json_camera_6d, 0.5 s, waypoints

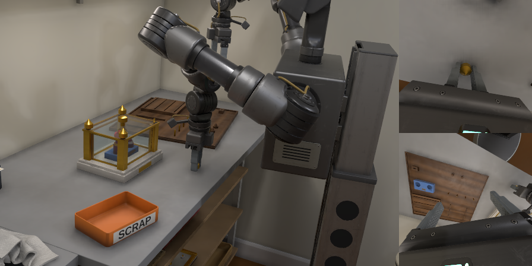R 64 -254 1669, -8 93 34, 23 35 -91, 110. L -11 100 1476, -8 93 35, 29 -31 90, 25. Base. Camera 1423, 8 -93 -35
{"right": {"position": [0.064, -0.254, 1.669], "rotation": [0.970, -0.002, 0.242, 0.227, 0.355, -0.907], "gripper": 0.110}, "left": {"position": [-0.011, 0.100, 1.476], "rotation": [-0.954, -0.175, 0.242, 0.287, -0.315, 0.905], "gripper": 0.025}, "base": [0.000, 0.000, 0.000]}

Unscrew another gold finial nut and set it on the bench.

{"right": {"position": [0.064, -0.254, 1.669], "rotation": [0.970, -0.002, 0.242, 0.227, 0.355, -0.907], "gripper": 0.110}, "left": {"position": [-0.011, 0.099, 1.476], "rotation": [-0.954, -0.176, 0.241, 0.287, -0.316, 0.904], "gripper": 0.046}, "base": [0.000, 0.000, 0.000]}
